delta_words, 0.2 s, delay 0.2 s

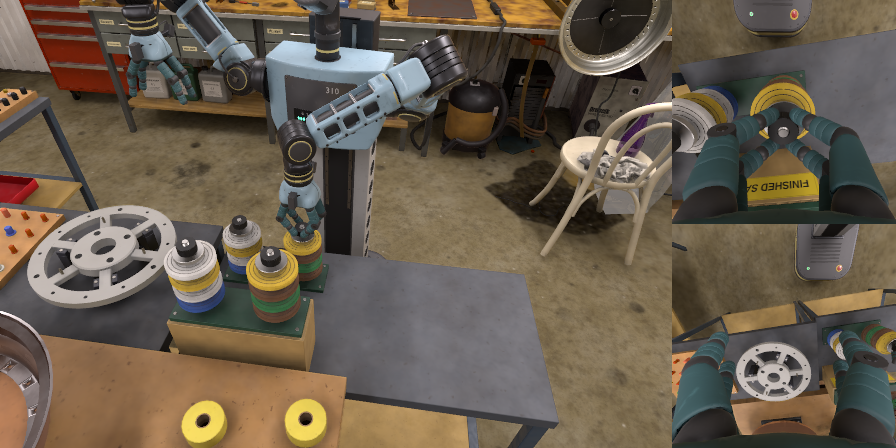R -401 442 949, 0 100 0, 96 0 -29, 112, tips 19 -66 131, 19 66 131, -19 66 131, -19 -66 131. L -73 657 720, 0 100 0, 96 0 -29, 9, tips 18 13 130, 19 -12 130, -19 -12 129, -19 10 129. Base. Camera 1610, 0 67 74, 100 -1 0

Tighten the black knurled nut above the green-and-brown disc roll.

R right 0 tipaway 0 L right 0 cw 51 close 9t500472484i500540470m500540471r500462471 B500500500
